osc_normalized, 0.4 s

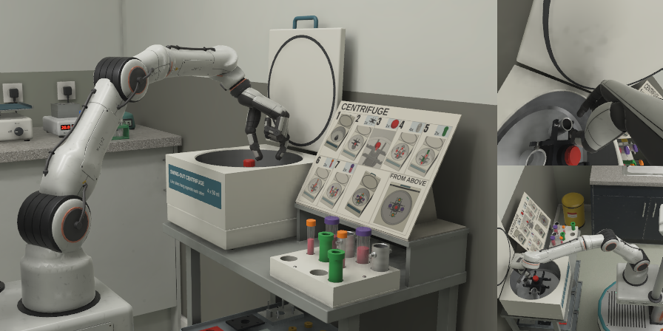R 745 186 209, -6 -12 -99, 88 -47 0, 20, tips 21 38 176, 22 94 178, 9 63 91, -15 60 81, -31 59 74. Base. Camera -341 -1316 531, 55 81 -19, 83 -56 0

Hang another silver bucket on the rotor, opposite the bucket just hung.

[-0.094, -0.407, 0.174, 0.013, 0.006, 0.342, 0.67, 0.006, -0.019, 0.000, -0.005, 0.023, 0.001, 0.000, -0.019, 0.050, 0.001, -0.011, 0.050, -0.001, -0.006, 0.030, 0.000, 0.000, 0.000]
